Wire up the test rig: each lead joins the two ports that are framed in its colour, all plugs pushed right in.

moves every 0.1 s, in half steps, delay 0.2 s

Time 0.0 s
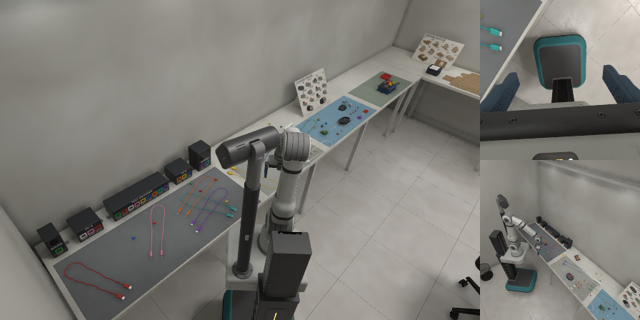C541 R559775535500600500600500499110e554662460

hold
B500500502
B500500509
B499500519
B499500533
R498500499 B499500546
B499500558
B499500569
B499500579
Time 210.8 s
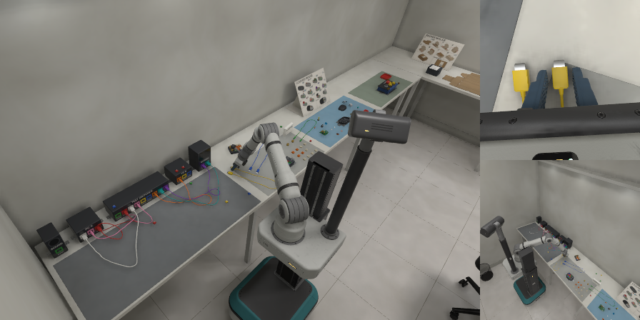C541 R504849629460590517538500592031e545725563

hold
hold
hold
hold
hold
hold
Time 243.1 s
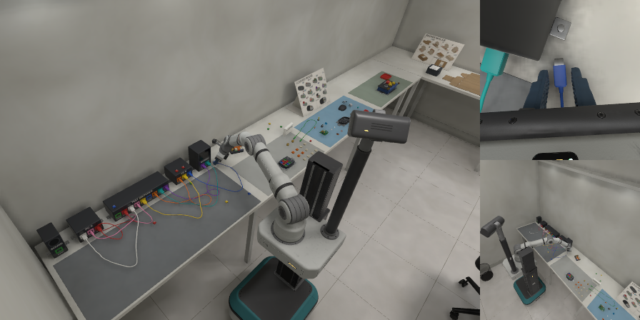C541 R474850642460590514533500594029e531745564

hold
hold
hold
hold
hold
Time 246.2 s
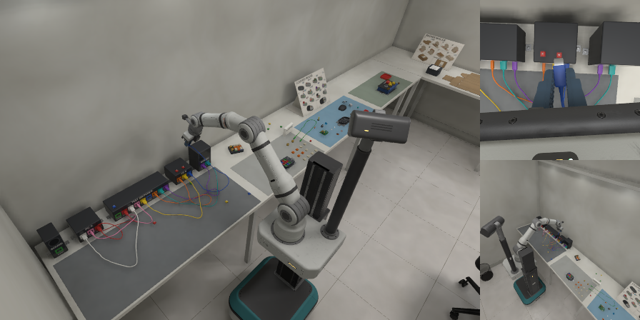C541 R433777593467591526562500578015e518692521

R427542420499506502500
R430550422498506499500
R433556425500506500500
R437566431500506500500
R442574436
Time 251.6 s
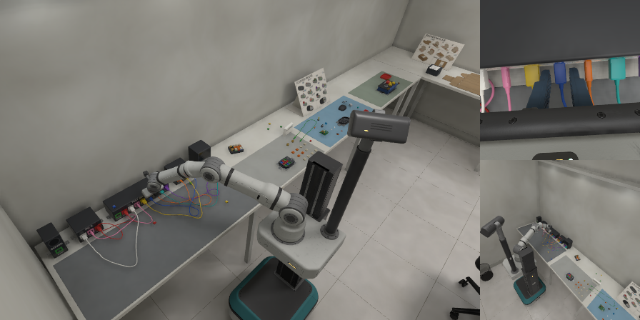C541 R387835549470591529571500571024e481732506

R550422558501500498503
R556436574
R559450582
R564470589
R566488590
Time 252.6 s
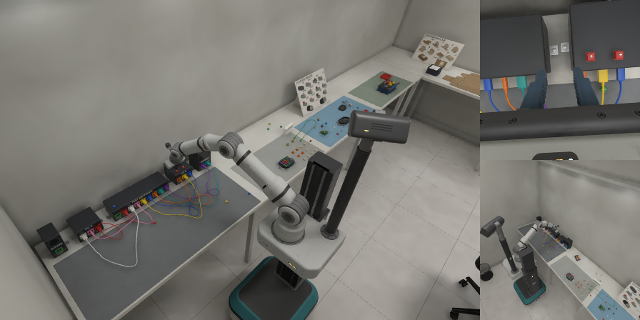C541 R416815585470591529570500571037e500714525

hold
R500500500
hold
hold
hold
B497500499
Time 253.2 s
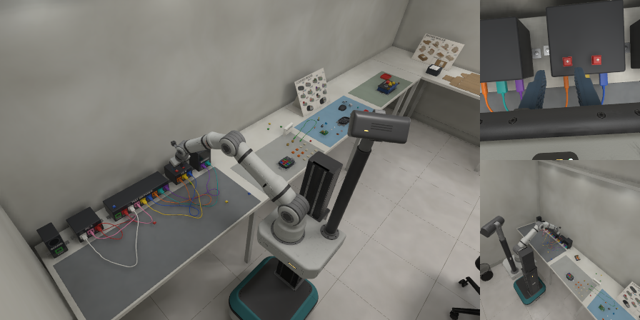C541 R419816590470591530570500571037e501714526

B487500498
B476500496
B469500494
B469500492
B475501491
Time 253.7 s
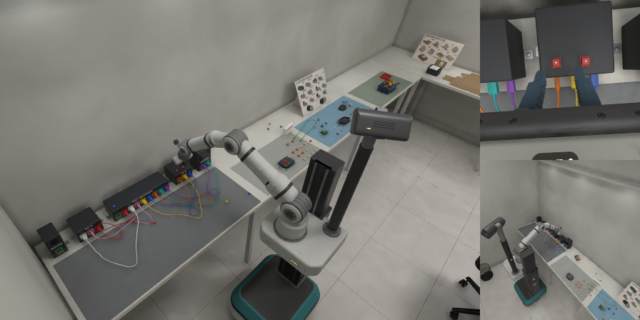C541 R425816596470591530571500571037e506714533

B487501492
hold
hold
hold
hold
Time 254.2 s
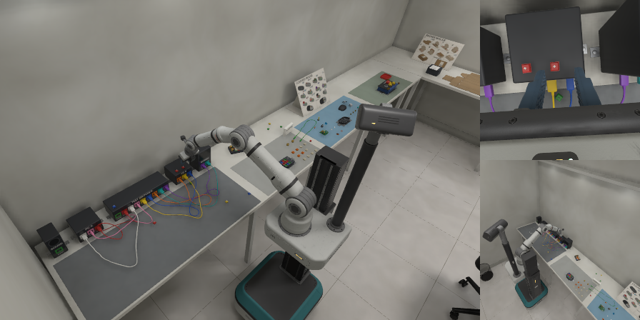C541 R430816602471591530571500570037e511714538

hold
hold
R488518503500500500492 B500500500
R480536506500502500488
R478552505
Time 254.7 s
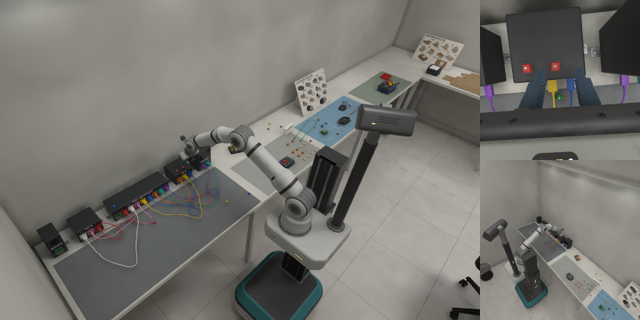C541 R430817603470591530571500570037e511716539

R483548503
R492534503
R497518501
R500506500
R500502500
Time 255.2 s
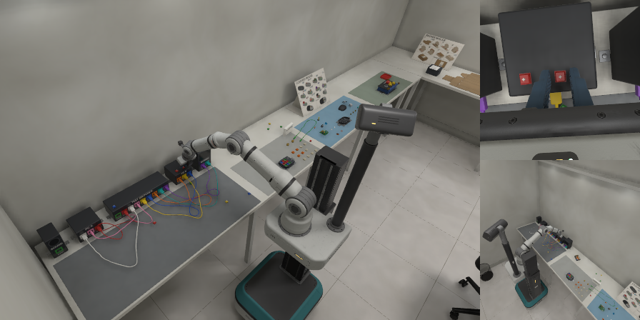C541 R426827604471591530572500569025e507725541

hold
R500500500500500500484
hold
hold
hold
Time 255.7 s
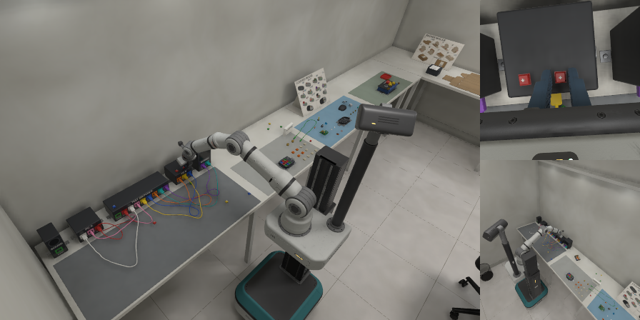C541 R426828604471591530572500569015e507725541

hold
hold
R501480498500502500504
R505462494
R522466475
R545486455500502500500
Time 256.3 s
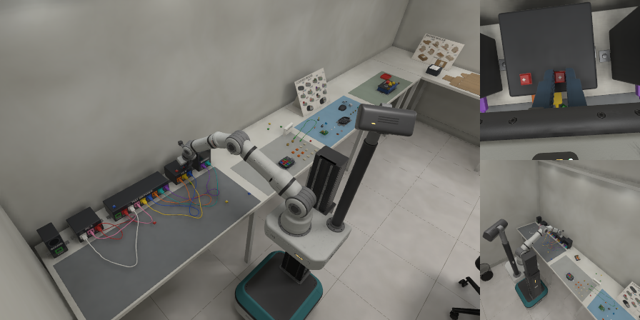C541 R426824603471591531573500569014e508722540

R562508436500504500500
R572520425500506500500
R574530420500506500500
R572532421498506499500
R566530429498506499500
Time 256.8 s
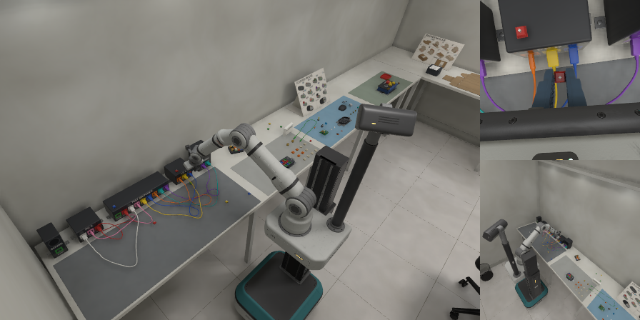C541 R442826587472590532575500566014e513707533

R556526440
R548524447500504500500
R543520454
R534514465
R517508482498502499500
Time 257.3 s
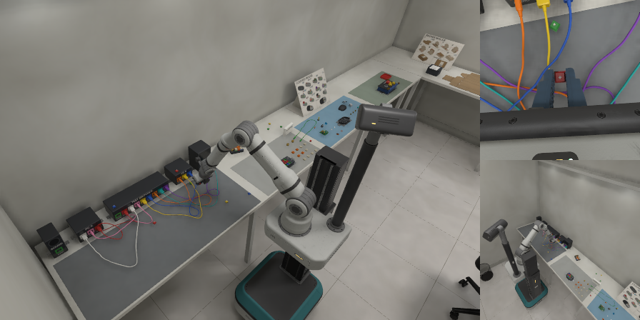C541 R455832573473590533577500563014e514702528

R505504494
R500502500
hold
hold
R495514511502500501500
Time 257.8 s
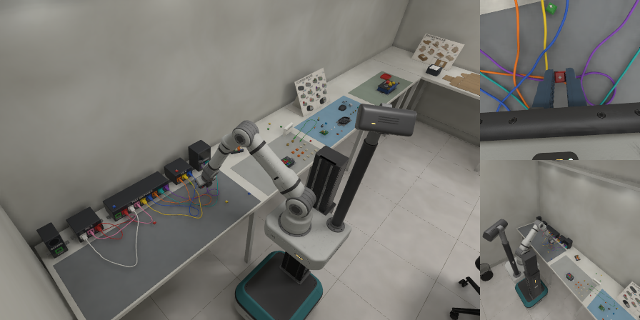C541 R459833570474591533578500563014e515700527

R489528524
R485544533
R484552534
R488552525
R491542514
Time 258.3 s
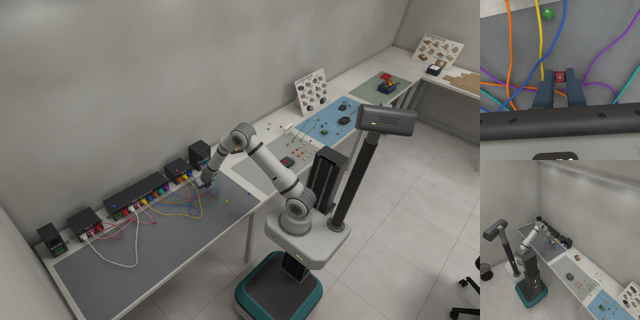C541 R456840574474591533578500563014e512705530

R497526503
R499514502
hold
hold
hold
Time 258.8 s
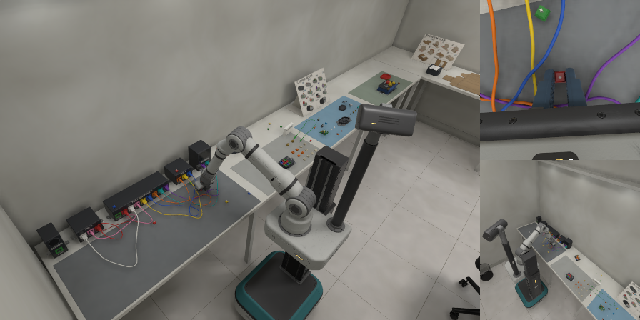C541 R455848577473590533578500563014e508714534

R501500498500500500510
R501500498500500500507
hold
hold
R500486500
R499464497
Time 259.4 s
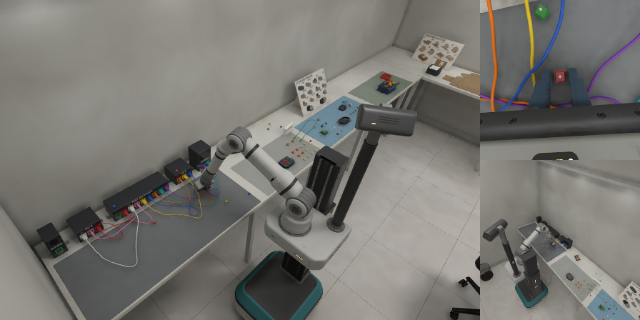C541 R455848577473590533578500563021e508714534

R494446499500500500504
R485440504
R478442510
R472438513500500500505
R460428519
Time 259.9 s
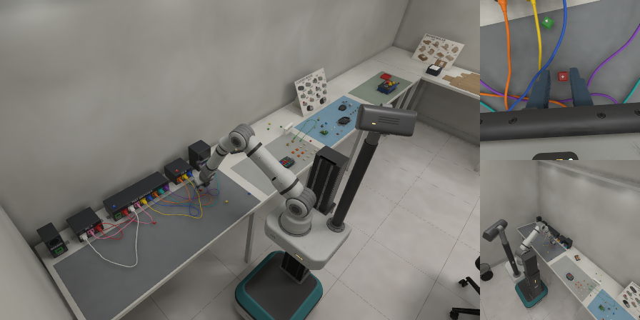C541 R453837578473590533578500562025e512706531

R445420523500498500504
R428426531500494500500
R419440537500492500500
R410462542500490500500
R411482540500488500500
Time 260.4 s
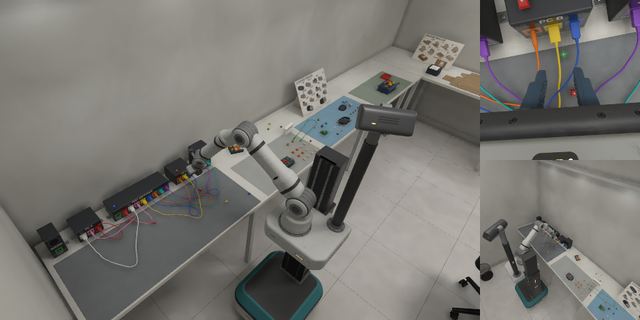C541 R439819583472590533577500564034e513704529

R428498533500488500500
R450504523502492501500
R474502512502496501500
hold
hold
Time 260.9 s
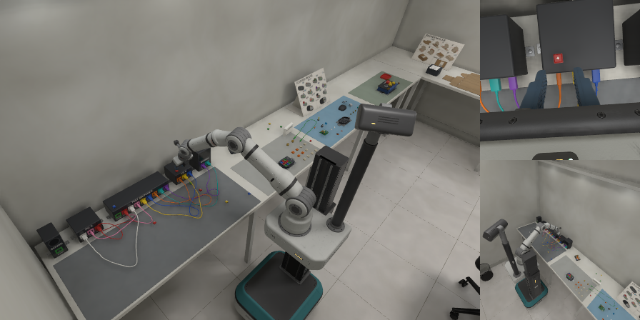C541 R421816592470591530571500571034e506716533

R499502502500500500494
R491518509
R484538519500498500493
R484550519
R489548515
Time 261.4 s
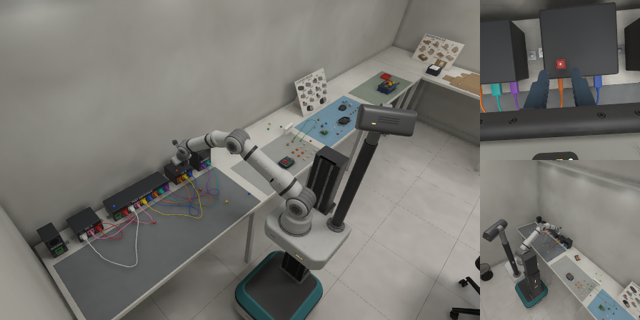C541 R420817592470591530570500571028e506717533

R493534506
R497518503
R500506500
hold
hold
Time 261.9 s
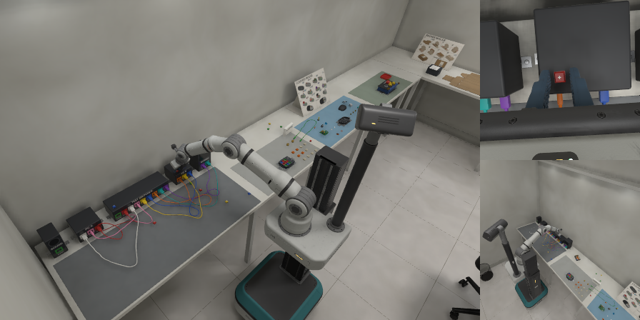C541 R417827596470591530570500572025e503727536

R500500500500500500484
hold
hold
hold
hold
hold
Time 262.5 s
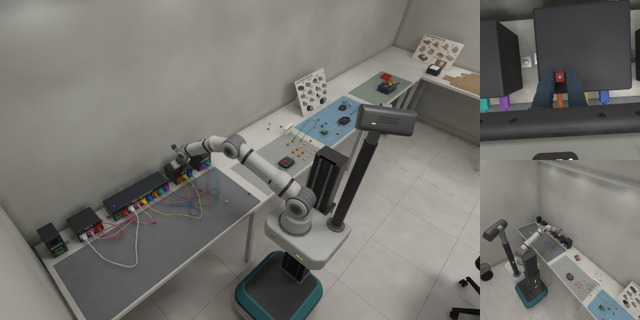C541 R418828596470591530570500572015e503727536

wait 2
R502480501
R507464499500502500500
R530464496500512500500
R557480496500520500500
R584500495500528500500
R600514493500536500500
